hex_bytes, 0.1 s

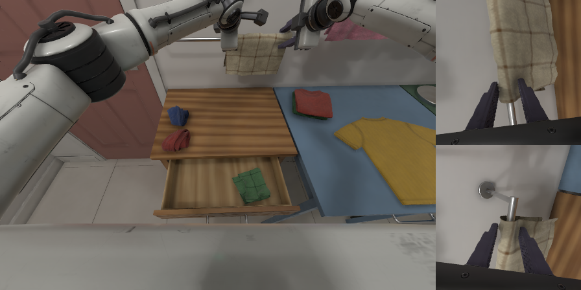R 247 229 641, -12 57 81, 2 82 -57, 40. L 56 230 636, 16 56 81, 2 82 -57, 37. Base. Head 0 56. Camera 1330, 0 83 56, 100 0 0

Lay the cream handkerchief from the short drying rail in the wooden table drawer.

8017FF7FA800800800B64800800800800800800B98800800800800800
